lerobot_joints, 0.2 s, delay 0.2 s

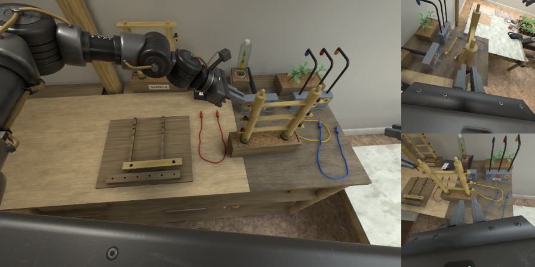R joints 73 105 -84 131 -27 0 -95, 422 -452 398, 69 38 -62, 48 -88 0, 17. L joints 89 19 -107 97 -19 -1 -94, 552 -83 346, 15 -80 -59, -98 -18 -1, 12. Torso joints 914. Base. Head 5 57. Camera 119 6 796, 54 4 -84, 8 -100 0
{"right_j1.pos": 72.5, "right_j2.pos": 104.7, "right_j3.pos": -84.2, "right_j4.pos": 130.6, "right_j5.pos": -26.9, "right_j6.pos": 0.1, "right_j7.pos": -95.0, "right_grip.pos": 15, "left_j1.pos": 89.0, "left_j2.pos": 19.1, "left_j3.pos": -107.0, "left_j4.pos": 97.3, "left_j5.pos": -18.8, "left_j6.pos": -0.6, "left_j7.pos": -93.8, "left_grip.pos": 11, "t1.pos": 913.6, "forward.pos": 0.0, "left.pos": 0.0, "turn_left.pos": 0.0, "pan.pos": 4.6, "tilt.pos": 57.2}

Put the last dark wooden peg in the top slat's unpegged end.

{"right_j1.pos": 72.6, "right_j2.pos": 104.7, "right_j3.pos": -84.1, "right_j4.pos": 130.8, "right_j5.pos": -27.0, "right_j6.pos": -0.1, "right_j7.pos": -94.9, "right_grip.pos": 15, "left_j1.pos": 88.4, "left_j2.pos": 15.4, "left_j3.pos": -106.4, "left_j4.pos": 93.8, "left_j5.pos": -19.1, "left_j6.pos": -0.7, "left_j7.pos": -93.2, "left_grip.pos": 0, "t1.pos": 913.6, "forward.pos": 0.0, "left.pos": 0.0, "turn_left.pos": 0.0, "pan.pos": 4.7, "tilt.pos": 57.2}
